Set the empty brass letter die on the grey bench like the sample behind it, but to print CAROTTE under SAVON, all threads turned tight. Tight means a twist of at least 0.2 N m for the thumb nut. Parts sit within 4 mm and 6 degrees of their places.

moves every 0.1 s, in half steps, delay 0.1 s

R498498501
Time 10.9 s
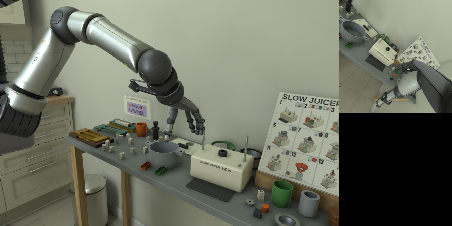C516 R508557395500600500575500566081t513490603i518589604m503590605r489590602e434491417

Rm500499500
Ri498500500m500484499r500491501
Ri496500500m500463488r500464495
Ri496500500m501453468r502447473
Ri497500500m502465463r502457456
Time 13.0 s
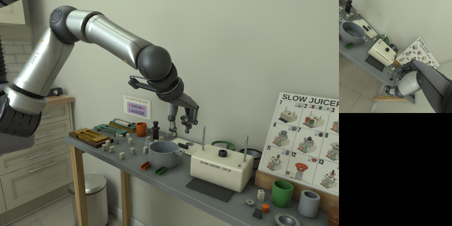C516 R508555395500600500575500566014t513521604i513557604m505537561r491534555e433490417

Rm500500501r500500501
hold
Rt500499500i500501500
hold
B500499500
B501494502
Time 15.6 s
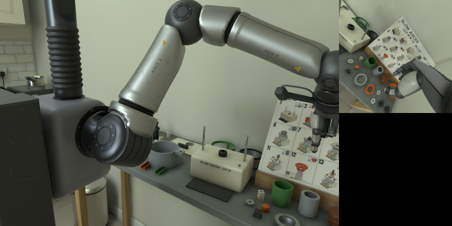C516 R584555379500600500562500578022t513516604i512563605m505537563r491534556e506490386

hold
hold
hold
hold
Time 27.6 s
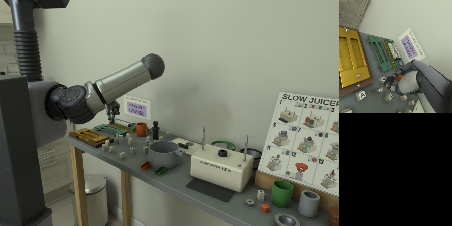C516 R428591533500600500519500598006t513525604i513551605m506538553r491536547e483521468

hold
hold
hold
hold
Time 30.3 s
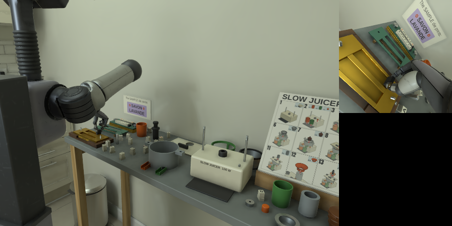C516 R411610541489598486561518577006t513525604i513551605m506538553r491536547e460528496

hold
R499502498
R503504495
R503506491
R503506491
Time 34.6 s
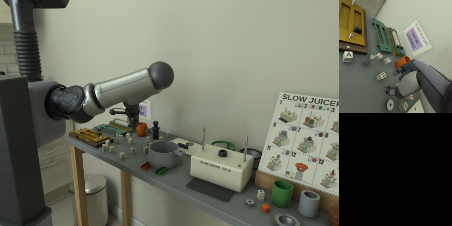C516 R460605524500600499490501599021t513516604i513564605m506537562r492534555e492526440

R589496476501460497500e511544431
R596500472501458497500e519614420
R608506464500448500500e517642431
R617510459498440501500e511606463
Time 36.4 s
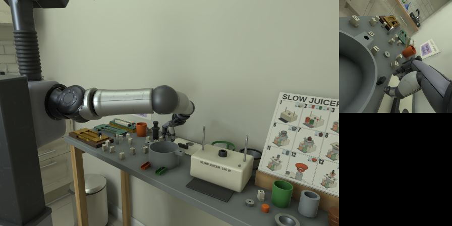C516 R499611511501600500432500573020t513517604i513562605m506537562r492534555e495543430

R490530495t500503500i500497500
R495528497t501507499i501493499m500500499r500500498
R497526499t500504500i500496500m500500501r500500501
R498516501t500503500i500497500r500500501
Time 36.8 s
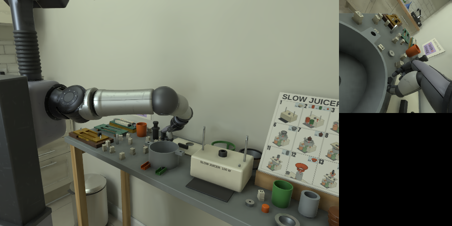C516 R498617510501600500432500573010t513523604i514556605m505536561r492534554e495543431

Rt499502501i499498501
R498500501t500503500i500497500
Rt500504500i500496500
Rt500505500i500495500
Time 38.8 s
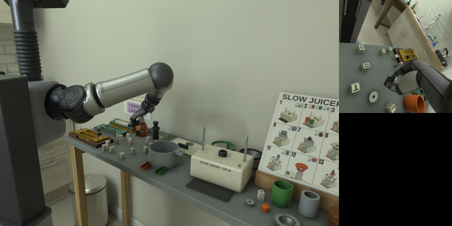C516 R457601520509600499401509507006t513527604i513552605m505538553r492535548e489525456

R355498532502426493500r500501499
R355500532502426493500
R355504532504426492500
R355506532504426494500e411506612
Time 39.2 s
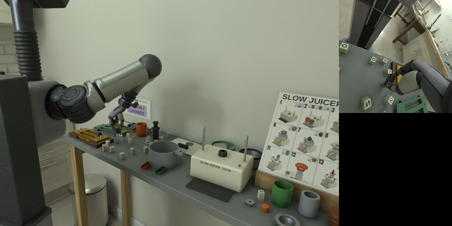C516 R432602526513599505409514462006t513527604i513552605m505538553r492536547e477521478

R358508531504426494500
R370514527505432496500
R387522523505442496500
R427532514504464499500
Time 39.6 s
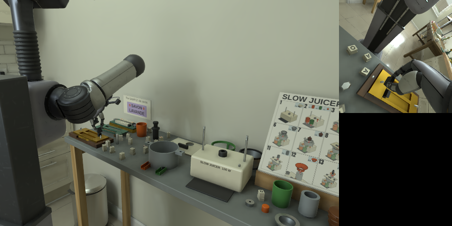C516 R409604532512598513433518428006t513527604i513552605m505538553r492536547e460524495

R464536506502482499500
R492528501
R499514498
hold
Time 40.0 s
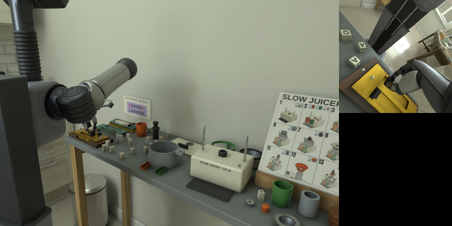C516 R404609533511598514439518423006t513527604i513552605m505538553r492536547e455527499

hold
hold
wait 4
R501500497
R504504499
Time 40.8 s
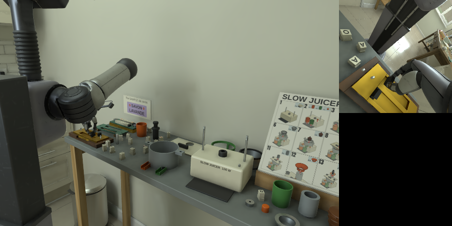C516 R404609532511598514439518423006t513527604i513552605m505538553r492536547e455527499

R508508497
R506508498
R501508497
R497506497
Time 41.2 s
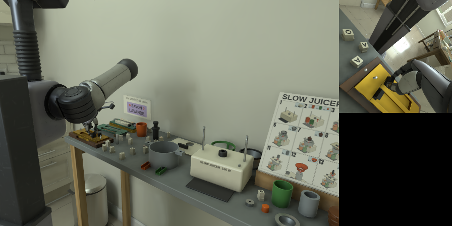C516 R406611532511598514439518423006t513527604i513552605m505538553r492536547e456528498

R496504495
R496500495498500501500
R497500497497500503500
R500500500491500510500
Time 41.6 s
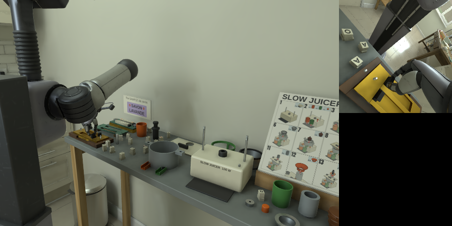C516 R405611532510599514439517423006t513527604i513552605m505538553r492536547e456528499

R501502504484500514500
R504502505480500515500
R504506505482500515500
R503508503487500511500
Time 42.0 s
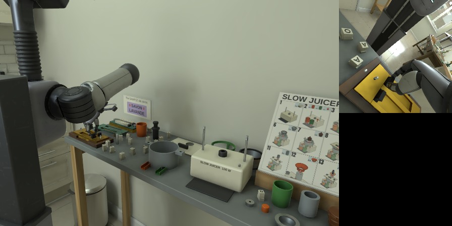C516 R406612532502600503438504422006t513526604i513552605m505538553r492536547e457534500

R503508501t502514495i502488496
R500506500498500501500
hold
hold
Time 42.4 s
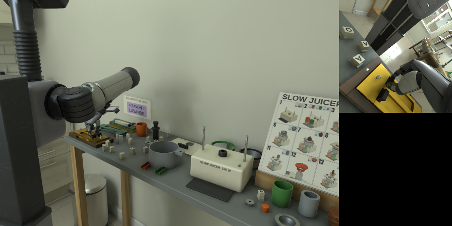C516 R406613533500600500438500422005t513527604i513552605m505538553r492536547e457536500

hold
Rt502512497i502489497
R499498498t501505499i501495499
Rt500499500i500501500
Rt500498500i500502500
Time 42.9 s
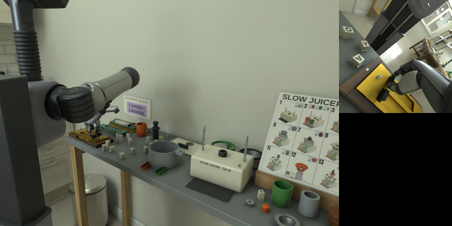C516 R406613533500600500438500422006t513526604i513553605m505538553r492536547e457536500

Rt500497500i500503500
hold
Ri500501500
Rt500498500m500499504r500499504
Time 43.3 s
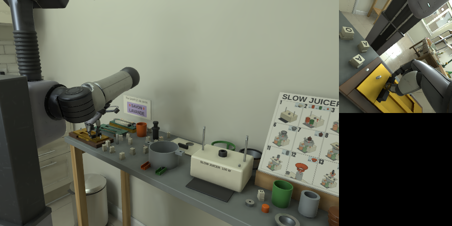C516 R406613532500600500438500422011t513523604i513556605m505538553r492536547e457536500

R498498501t500497500i500502500m500498506r500499505
R500482500t500493500i499507500m500499507r500500505
R503464501500502500500m500499503r500499505
R525448513503518501500t500494500m500500502
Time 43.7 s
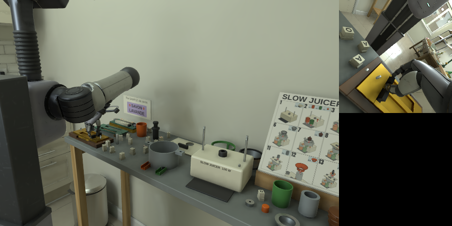C516 R406612533500600500438500422016t513519604i513560605m505536559r492535552e458535500

R554444530503538503500t500497500m500501503r500499503
R585444545506558504500
R603446556506570506500
R613454561508576506500
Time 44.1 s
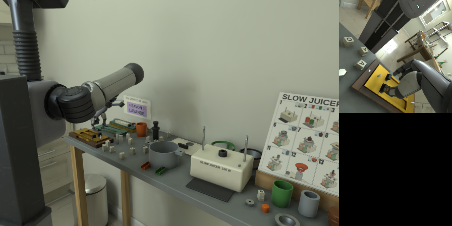C516 R416602538498600503421500439022t513516604i512563605m505537562r492534555e467530492

R616466562509578503500
R617480564511580503500
R615490565511580501500
R617496566511580501500
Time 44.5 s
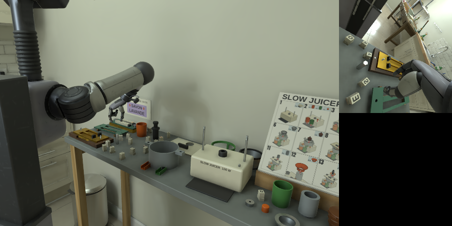C516 R437597550498600510401500484022t513515604i512563605m505537562r492534555e476530484

R615498565510580499500
R615504565511580496500
R612512564511580496500
R599530557509570495500
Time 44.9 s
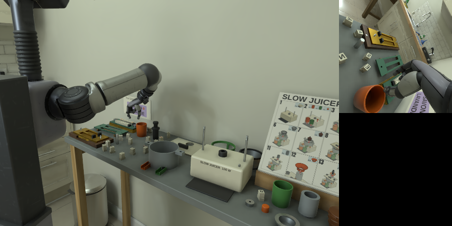C516 R458597562505599515405500532022t513515604i512563605m505537562r492534555e479531481

R584548548507558496500
R556554534505540496500
R529552518503522497500
R509534508
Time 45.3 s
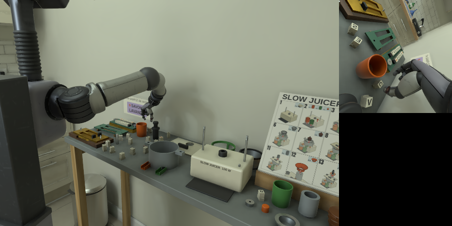C516 R473605570512598516421500562022t513515604i512563605m505537562r492534555e479536483

hold
hold
hold
hold
hold
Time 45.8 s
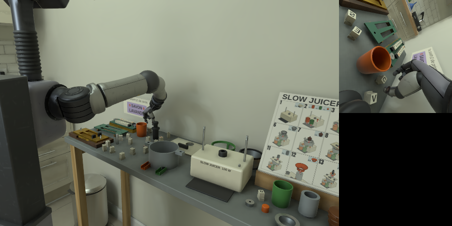C516 R474609571513598516423500563022t513515604i512563605m505537562r492534555e479537484

R497498499500502500500
hold
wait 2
R496510499500502500500t500502500i500498500
R492522501500506500500t500506499i501494499m500500499r500500499
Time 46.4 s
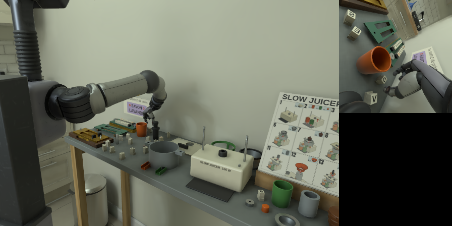C516 R474609571513598516423500564022t513516604i512563605m505537562r492534555e479537484

R492532503500508500500t500503500i500497500m500499500r500500501
R494532502t500504500i500496500m500500499r500500499
R496530501t500501500i500498500m500500501r500500501
R496524499t500503500i500495500
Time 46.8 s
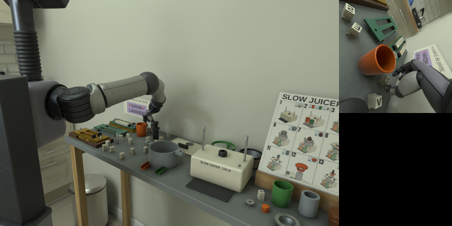C516 R473614572514598515426500567015t513520604i513559605m505536562r492534555e478540485

R496516499t500503500i500495500
Rt500503500
R497500499t500503500i500495500r500500499
Rt499503500i500495500
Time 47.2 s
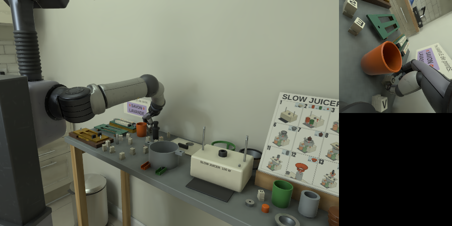C516 R473617572513598515426500567009t513523604i513554605m505536563r492534556e478541485

Rt500503500i501495500
Ri500496499
Rt501508498i501492497m500500498r500500498
Rt501513496i502487495m500500497
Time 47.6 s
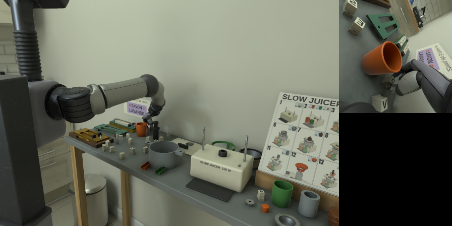C516 R473617572514598515426500567008t513524605i513551606m505537563r492534555e478541485

Rt501514495r500500497
R497494499t501515495i502487495m500500497
R497476499r500500498
R495452497t502514496m500500497r500500498
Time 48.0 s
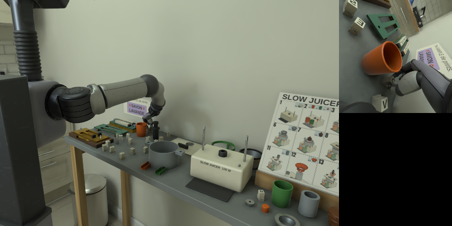C516 R473617572514598515426500567006t513525604i513550605m505537559r492534552e478541485

R485418492499492498500i502486495r500500498e506454479
R472392484499484498500
R456376475499472496500m500500497r500501498
R440376467499462496500
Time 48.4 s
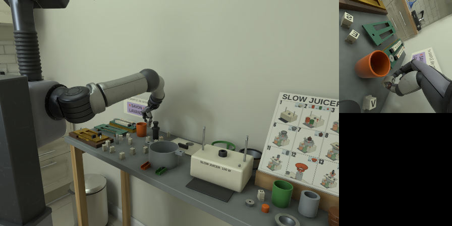C516 R470602570513598516422501562006t513525604i513550605m505537557r492534550e479531481

R415400455496446495500
R392432443496432493500m500501498r500501498
R377464434497422491500
R369484430497416491500
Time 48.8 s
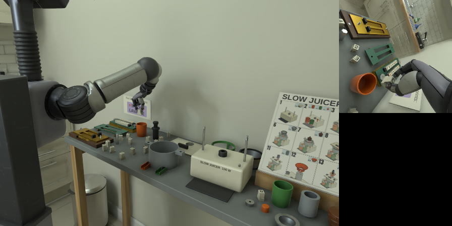C516 R455586562511598519406505533006t513525604i513550605m506537554r492535548e478522478

R366498429499414490500
R366504429499414490500
R369518430501416491500
R371534431501418491500
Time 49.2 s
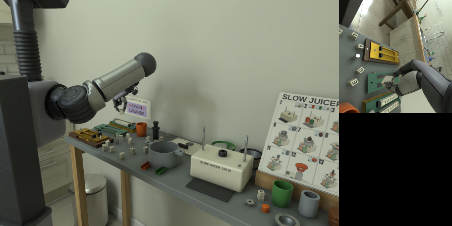C516 R431586550507597523402511481006t513525604i513550605m506538553r492536547e474520481

R379556435502424493500
R387572439504428492500
R400580447504436494500
R418580456503448495500
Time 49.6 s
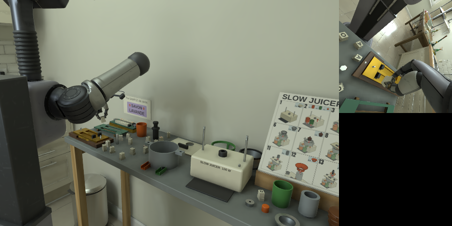C516 R410596538500596527422517439006t513525604i513550605m506538553r492536547e466522490

R446570472501466497500
R474556486
R492534494
R499514498
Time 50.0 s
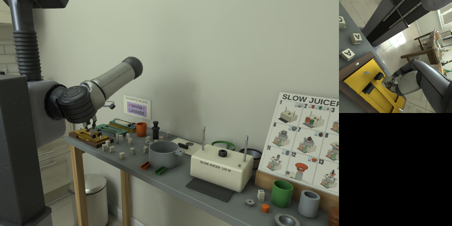C516 R402608534496596527436519425006t513525604i513550605m506538553r492536547e461527495

hold
hold
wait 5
R499500498500498500500
R503504497501494502500
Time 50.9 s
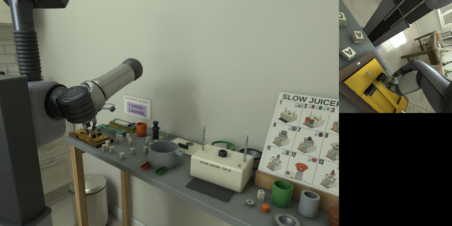C516 R402609534496596527436518426006t513525604i513550605m506538553r492536547e461527495

R505508496501492502500
R506508498
R501508497502496499500
hold
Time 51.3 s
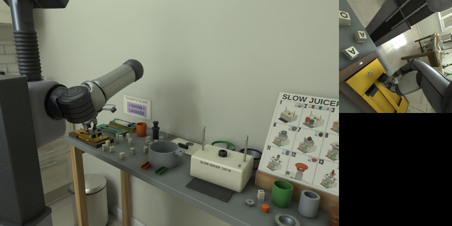C516 R403610533494596527438518423006t513525604i513550605m506538553r492536547e462528495

R496502495500498500500
R496500495496500501500
R497500497493500504500
R501500502487500511500
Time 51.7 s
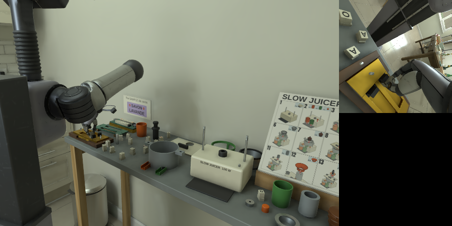C516 R402611533494596527439517423007t513525604i513550605m506538553r492536547e462529495

R501502504482500515500
R504504505480500515500
R504504505484500514500
R503506503
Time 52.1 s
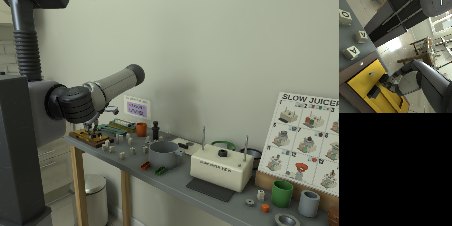C516 R403611534486598516438504422007t513525604i513550605m506538553r492536547e463535496

R501508502
hold
hold
hold
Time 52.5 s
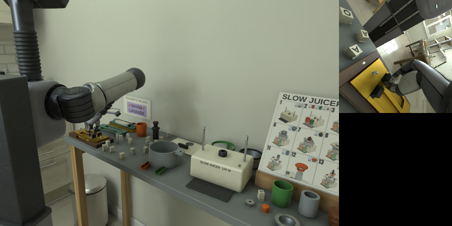C516 R403613534483598514438500422007t513525604i513550605m506538553r492536547e463536497

Rt501510497i501491497
Rt500503499i500497499
Rt500499500i500501500
Rt500498500i500502500
Rt500497500i500503500
Rt500497500
Rt500498500i499503500
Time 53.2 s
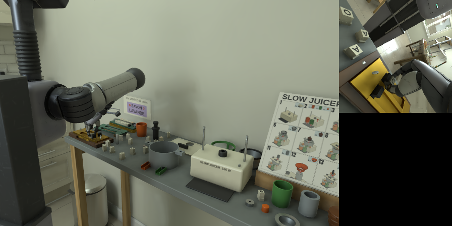C516 R403613534483598514438501422012t513521604i513553605m506538553r492536547e463536497

Rt500501500i499503500m500501503r500499504
R499494498t500498500i500506500m500499506
R499476498497498499500t500495500i500508500m500499504r500499505
R502460493497492499500m500499505r500499505
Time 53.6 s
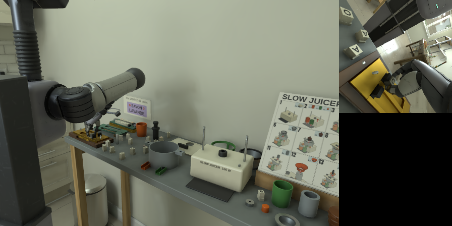C516 R403612534483598513438500421017t513519604i513560605m506537558r492534551e463536497

R515464480496470495500m500499504
R526478466497448492500r500500503
R537490454496428489500m500500502e487492506
R540494449496420487500e485492507
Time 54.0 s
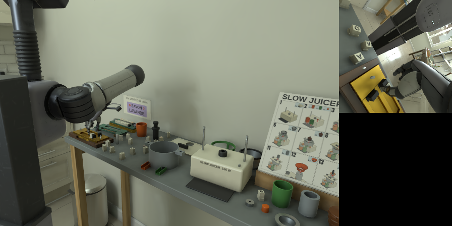C516 R408607529485599508461501408021t513516604i512563605m506536562r492534555e462533497

R541494446495416485500
R543494446497416484500
R543494446499416484500
R543496446501418485500
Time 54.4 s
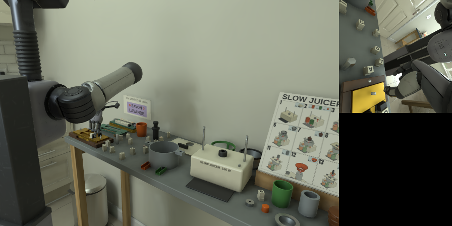C516 R416606519492600500512501401022t513516604i512563605m506536562r492534556e460529497

R537496447504424486500
R533498453504434488500
R523508467504454492500
R513518481501472496500
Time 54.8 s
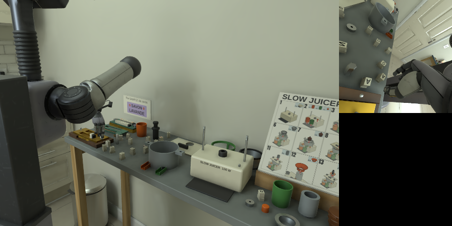C516 R422606511499600500551501414022t513516604i512563605m506537562r492534556e459524495

R506518492
R501510497
hold
hold
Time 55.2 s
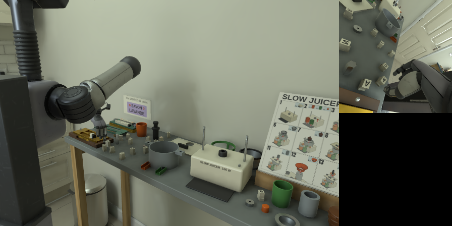C516 R423609510500600500555500417022t513516604i512563605m506537562r492534556e459525496

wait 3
R504510501t500503500i500496500
R508522499t500504500i500495499e508518504
R510532499t500502500i500497500
R506534500t500503500i500496500
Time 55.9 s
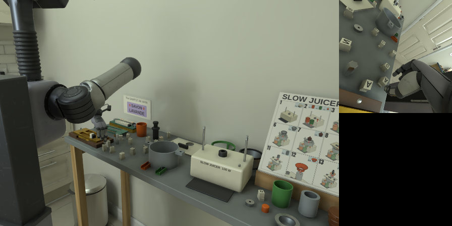C516 R424612510500600500555500417017t513519604i513559605m506536562r492534556e460527496

R503530501t500507499i501493499m500500498r500500498
R500526500t500503500i500495500m499500500r500499500
R499516498t500503500i500496500
Rt500502501i500498501m500500501r500500501
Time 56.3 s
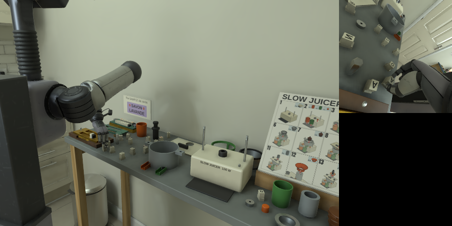C516 R425617510500600500555500417010t513523604i513554605m505536562r492533555e460530497

Ri500496500
Rt500504500i501495500
Rt500501500i500498500
Rt500507498i501494498r500500499
Rt501512497i502489496m500500497r500500497
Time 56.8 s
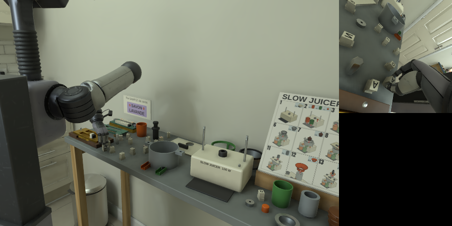C516 R425617510500600500555500417008t513524605i513552606m505536562r492534556e460530497

Rt501515495i502486494
Ri502487495
R498496501t501515495i502486495m500500497r500500498
R498480501r500500498
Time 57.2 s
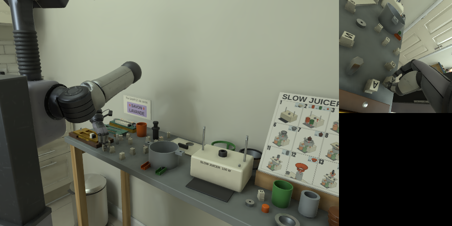C516 R425617510500600500555500417006t513525604i513551605m505537559r492534553e460530497

R495462504502502499500m500500497r500500498
R482452515504520501500
R467452528505540503500t502514496m500500497r500500498
R453462543508560504500
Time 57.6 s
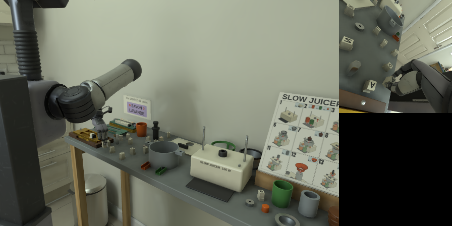C516 R424611512500600502550501413005t512526604i513551605m506537556r492534550e460526496

R444470555509570503500
R439476558511576503500m500501498r500501498e485510511
R438478559511578503500
R438478559511578501500
